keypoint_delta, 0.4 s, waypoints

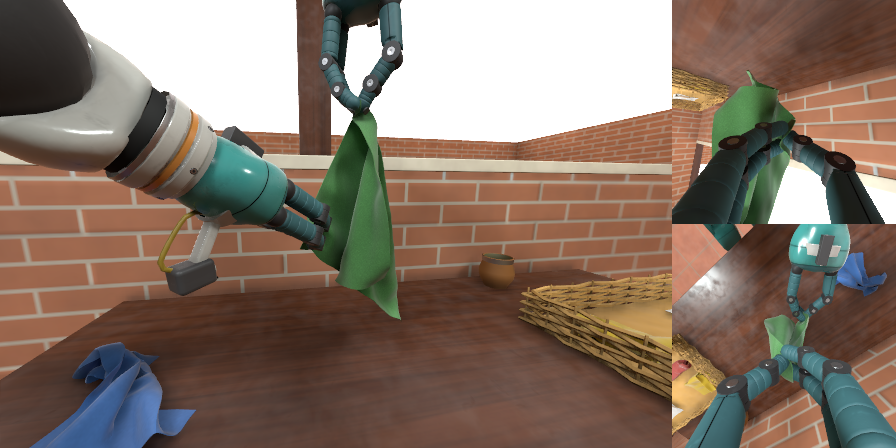R 29 -105 280, 0 100 1, -91 0 41, 0, tips 0 -3 146, 12 5 147, -12 6 148. L -32 51 265, 46 47 75, -85 -1 53, 0, tips 0 6 146, 12 -4 147, -12 -5 148. Base. Head -6 9. Camera 293, 0 15 99, 100 0 0

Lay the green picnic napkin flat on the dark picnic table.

R507509504501500506497500493t500515492i500488495m500488494 L474481517513529472517528461t500485492i500512495m500513494
